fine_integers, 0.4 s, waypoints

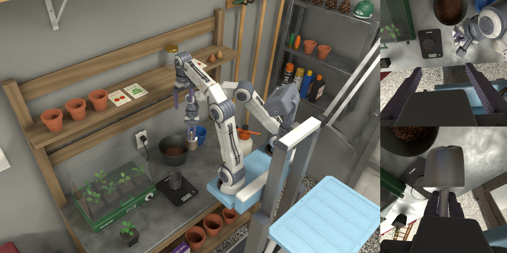R 655 116 273, -24 22 -95, -71 -71 2, 17. L 635 185 567, 0 0 -100, 0 -100 0, 80. Camera -365 992 1521, 58 -49 -65, -65 -76 0
65480,11636,27292,-27649,11521,4687,1726,63532,18495,56695,31413,-2,4,8000

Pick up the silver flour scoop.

69019,11010,28145,-25719,8075,5625,0,63527,18493,56705,31416,-2,2,8000
